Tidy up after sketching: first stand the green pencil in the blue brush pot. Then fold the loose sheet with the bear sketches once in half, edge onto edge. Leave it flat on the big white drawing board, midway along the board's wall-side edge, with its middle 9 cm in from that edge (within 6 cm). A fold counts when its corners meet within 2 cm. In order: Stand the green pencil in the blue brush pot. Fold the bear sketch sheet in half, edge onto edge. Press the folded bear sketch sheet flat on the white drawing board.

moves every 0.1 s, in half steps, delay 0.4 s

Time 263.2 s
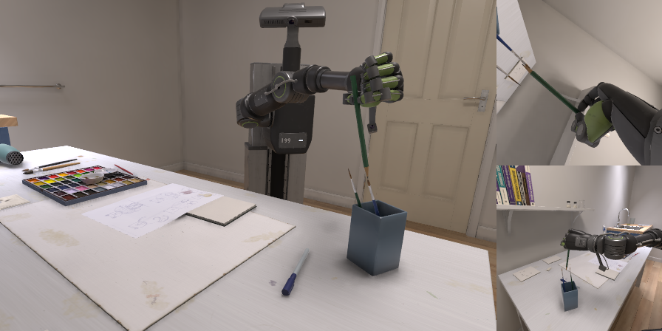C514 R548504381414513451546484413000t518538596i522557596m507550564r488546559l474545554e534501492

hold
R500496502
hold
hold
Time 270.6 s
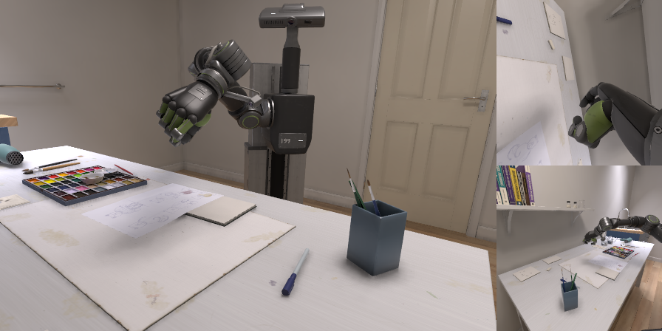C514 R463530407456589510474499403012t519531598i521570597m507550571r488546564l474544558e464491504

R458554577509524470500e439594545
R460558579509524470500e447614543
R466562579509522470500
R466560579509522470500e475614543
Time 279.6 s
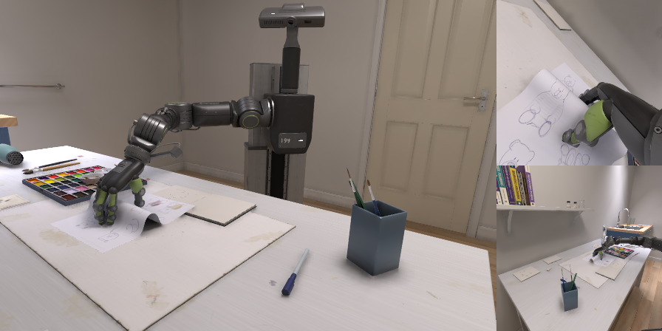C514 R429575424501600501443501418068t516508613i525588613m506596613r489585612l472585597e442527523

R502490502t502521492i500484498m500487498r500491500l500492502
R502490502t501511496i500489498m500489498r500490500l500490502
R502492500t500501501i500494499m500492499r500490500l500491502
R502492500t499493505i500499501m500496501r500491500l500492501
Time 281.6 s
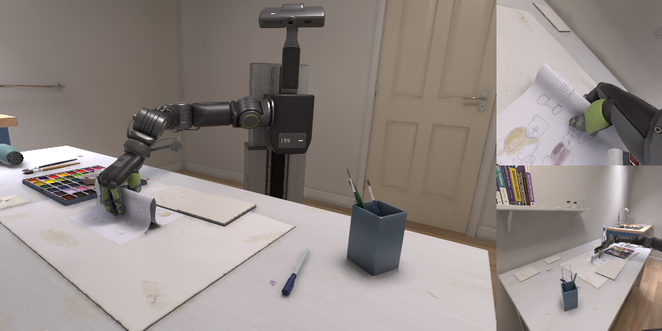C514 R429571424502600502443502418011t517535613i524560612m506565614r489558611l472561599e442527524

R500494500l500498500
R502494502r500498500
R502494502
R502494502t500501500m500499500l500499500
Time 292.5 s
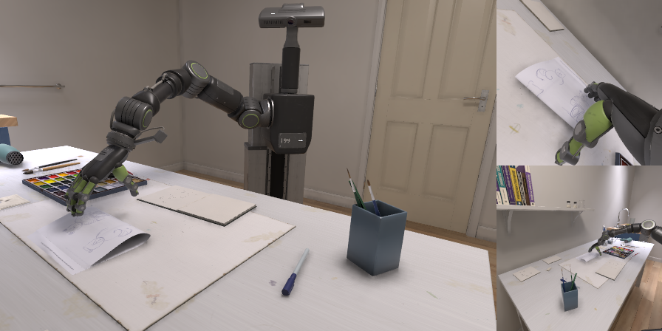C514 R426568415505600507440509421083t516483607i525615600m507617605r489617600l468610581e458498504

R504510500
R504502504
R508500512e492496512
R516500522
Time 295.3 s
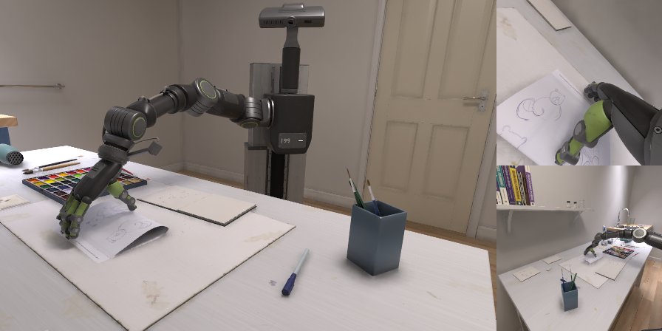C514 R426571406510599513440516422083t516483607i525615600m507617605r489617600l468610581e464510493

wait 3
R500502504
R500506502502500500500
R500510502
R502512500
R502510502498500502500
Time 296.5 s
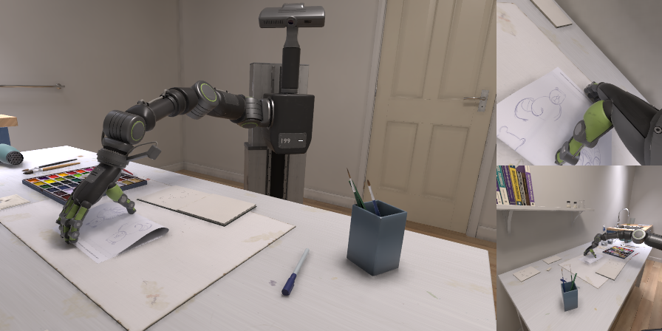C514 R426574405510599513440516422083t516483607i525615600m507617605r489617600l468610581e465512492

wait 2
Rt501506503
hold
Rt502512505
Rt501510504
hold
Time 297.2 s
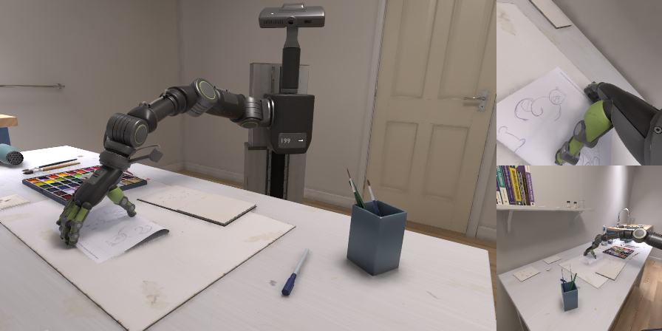C514 R426575405508599511440514421083t516483607i525615600m507617605r489617600l468610581e464510493

hold
Rt500502501
Rt500502501
hold
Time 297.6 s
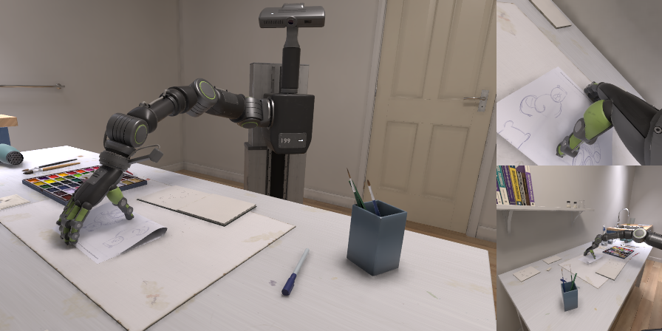C514 R426575405508599511440514421083t517494612i525615600m507617605r489617600l468610581e464510493

hold
hold
Rt500502500
Rt501503500
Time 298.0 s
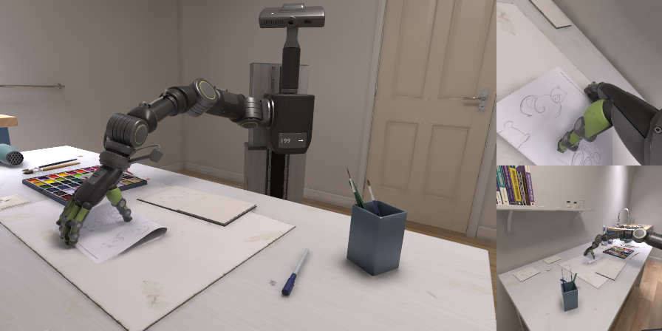C514 R426575405508599511440514421083t518497613i525615600m507617605r489617600l468610581e464510493

hold
Rt500500499
hold
Rt500498499
hold
Rt500498500
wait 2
R502500502498500502500
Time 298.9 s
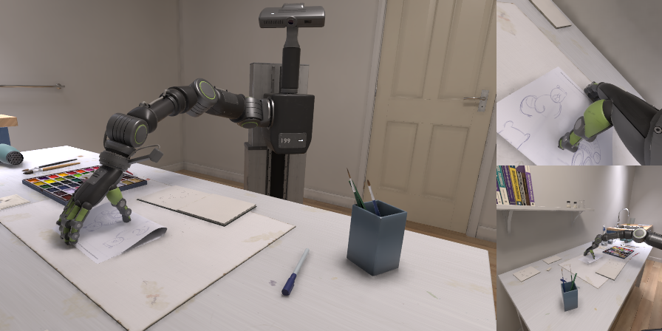C514 R426575405508599511440514421083t518498613i525615600m507617605r489617600l468610581e464510493

R502504504494500506500
R502504504492500506500
R504502504492500506500
R502500502494500504500
hold
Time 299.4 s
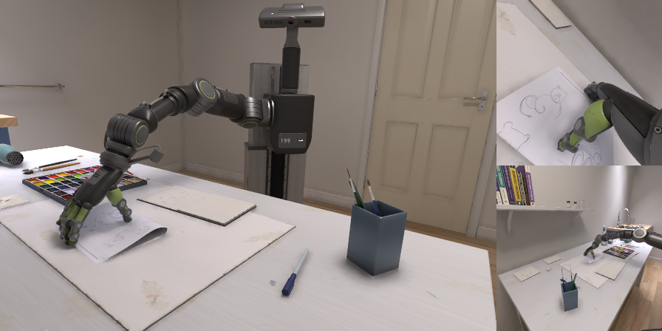C514 R426575405506599509439511421083t518496613i525615600m507617605r489617600l468610581e463509494

R502498502498500502500t500501500
R502496502494500504500
R502498502500500500500
Rt500501500
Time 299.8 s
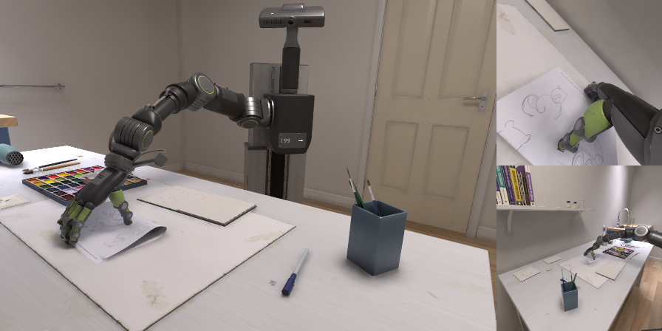C514 R426576405503600505439506421083t518496612i525615600m507617605r489617600l468610581e462506496

hold
hold
hold
hold
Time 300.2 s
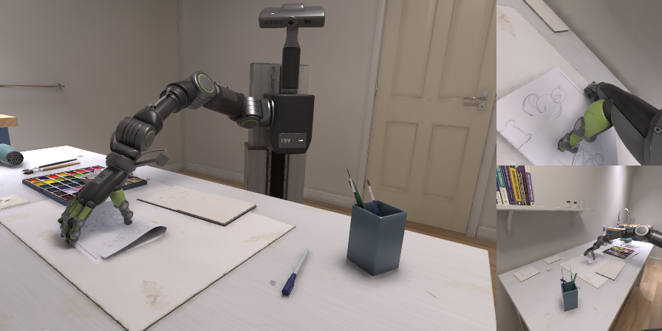C514 R426576406503600505439506421083t518497612i525615600m507617605r489617600l468610581e462506496

hold
R500486498504500498500t498486495
R502476494508498494500t498482493
R512474486510488492500t498485494
R520482480508476492500t499494497
R520490478506474496500
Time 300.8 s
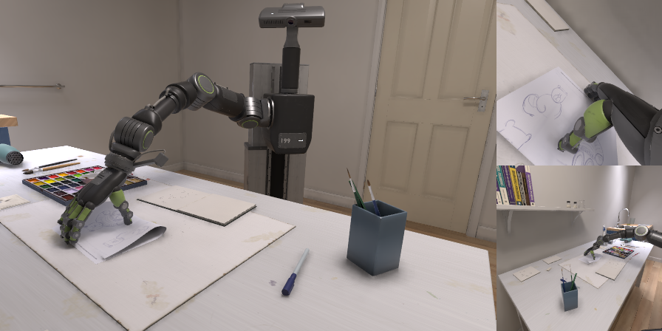C514 R426575405504600506439507421083t517495612i525615600m507617605r489617600l468610581e462506495

R516498484504480498500t500501500
R512500492502488498500
hold
hold
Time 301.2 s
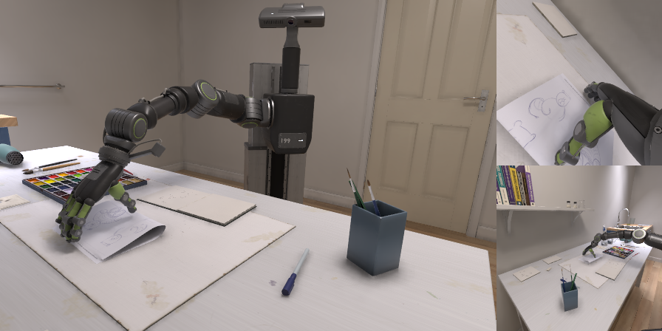C514 R429571402507599513450515415083t516482607i525615600m507617605r489617600l468610581e466513490

Rt500499500
hold
hold
R502500502
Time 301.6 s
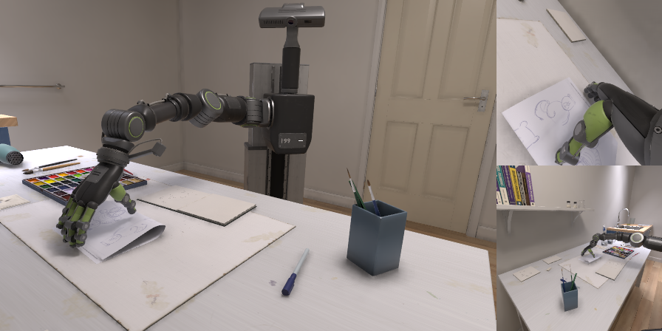C514 R430572400508599514455516412083t516483607i525615600m507617605r489617600l468610581e468517488

R502502502
R502506502
R502508504502500500500
R502508504
R502506502
hold
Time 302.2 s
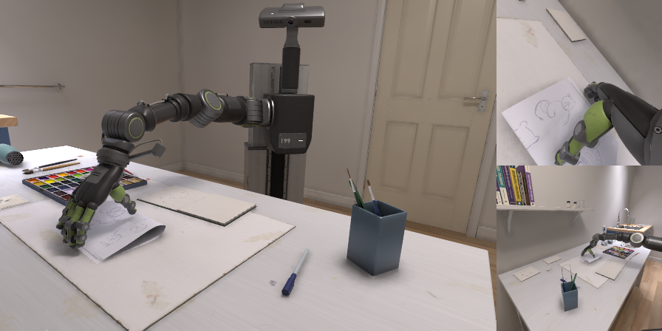C514 R430573400508599514455516412083t516482607i525615600m507617605r489617600l468610581e468518488

hold
hold
hold
Rt501507504
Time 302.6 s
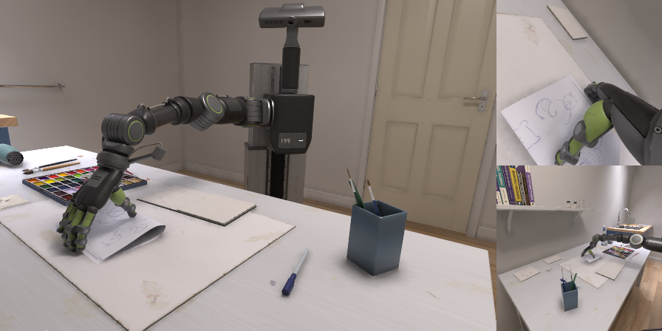C514 R430574400508599515455517412083t516482607i525615600m507617605r489617600l468610581e469520487

Rt501509504
Rt502512505
Rt501510504
hold
Rt501505501
hold
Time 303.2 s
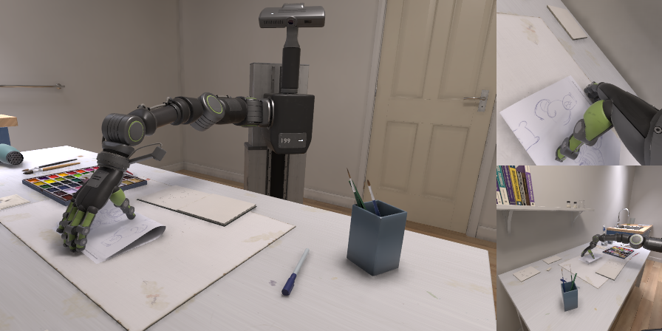C514 R430574400507599515455516412083t517490611i525615600m507617605r489617600l468610581e469520487

hold
hold
hold
hold
R502488506t499490497
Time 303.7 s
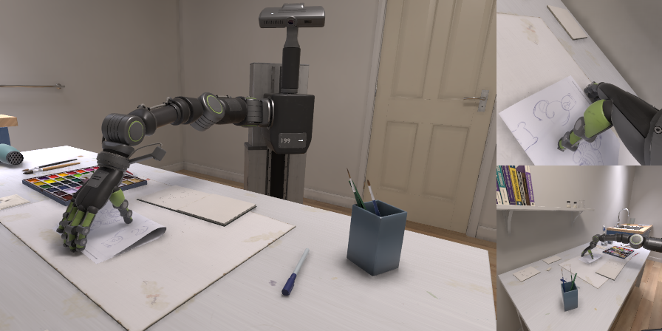C514 R430574400507599515455516412083t518498613i525615600m507617605r489617600l468610581e469520487

R502480512500504500500t498485494
R497478530500514500500
R495486546498524502500
R495492546498526502500
R499498534498520500500
R502498518
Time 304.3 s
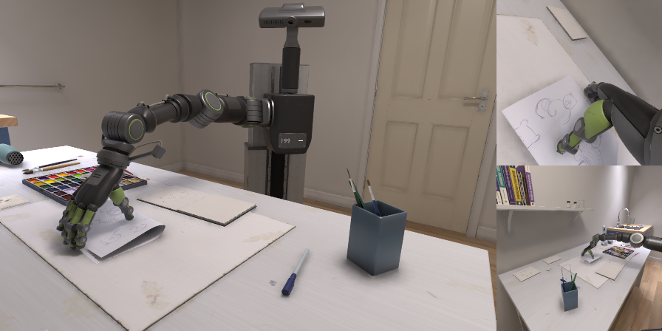C514 R430572402508599515453517413083t517488610i525615600m507617605r489617600l468610581e466513491

hold
R502498502
hold
hold
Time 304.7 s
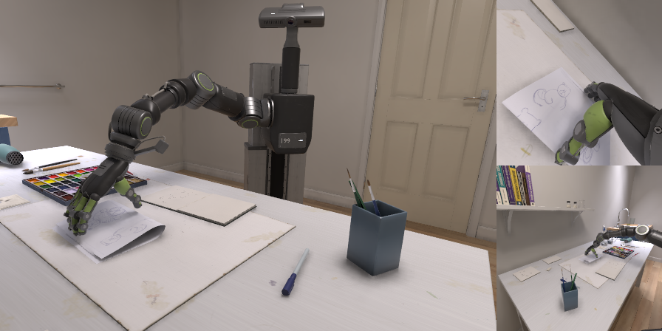C514 R429571409509599512440515422083t516483607i525615600m507617605r489617600l468610581e461503498

hold
R502502502
R504506504498500502500
R504512506
R504512504
R502510502
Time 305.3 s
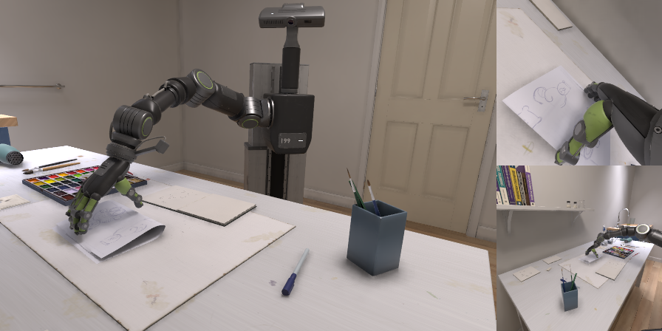C514 R429571409509599512440515422083t516483607i525615600m507617605r489617600l468610581e461503498

R502508502
R502504502
hold
hold
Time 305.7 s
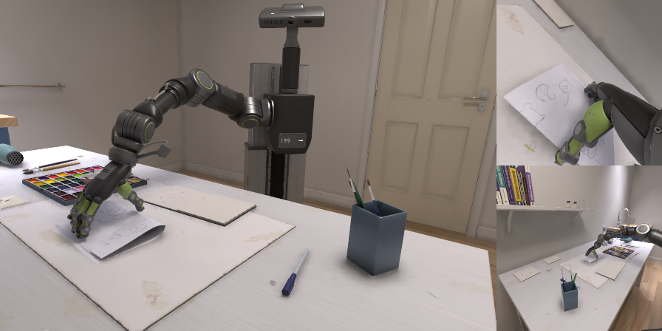C514 R429574410509599511440514421083t516483607i525615600m507617605r489617600l468610581e461503498

R502500502500500500500
Rt501506503
hold
Rt501512505
Rt501510504
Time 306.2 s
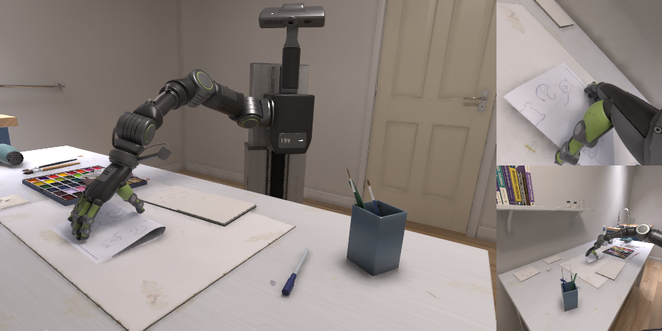C514 R429575410508599511440514421083t516483607i525615600m507618605r489617600l468610581e461503498

hold
hold
Rt500503501
hold
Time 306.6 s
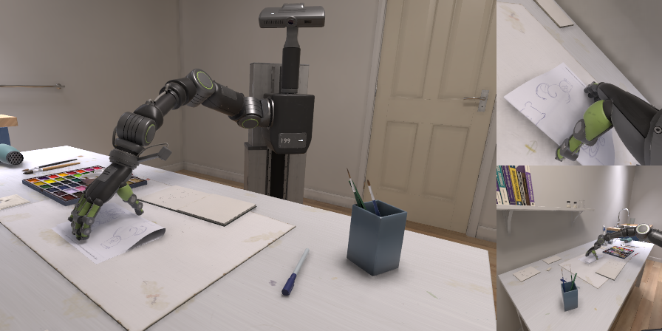C514 R429575410508599511440514421083t517490610i525615600m507618605r489617600l468610581e461503498

hold
hold
hold
R500504502496500504500
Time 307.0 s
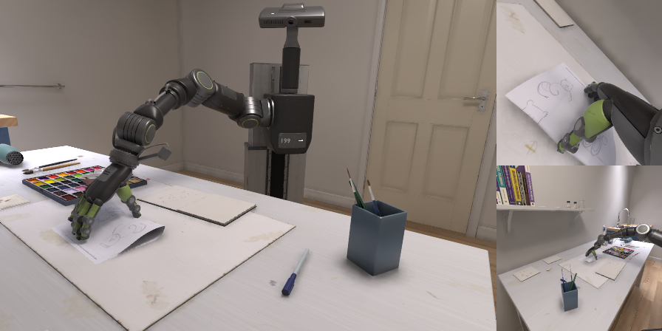C514 R429575410508599511440514421083t518495613i525615600m507618605r489617600l468610581e461503498

R502506502492500506500
R502508502490500508500m500499500e494490512
R502508502492500506500
Rt500501501
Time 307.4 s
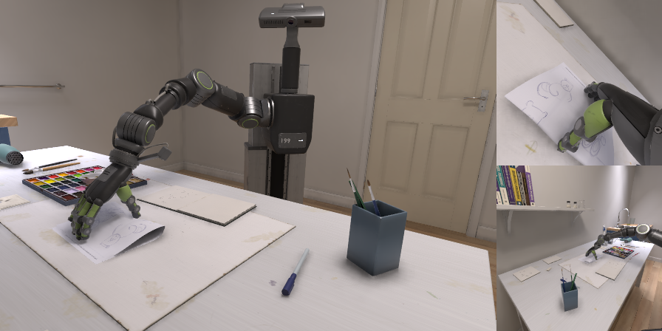C514 R429575410507599510440512421083t518496613i525615600m507618605r489617600l468610581e461503498

Rt500497499
Rt500494498
hold
R502504502498500502500t500496499
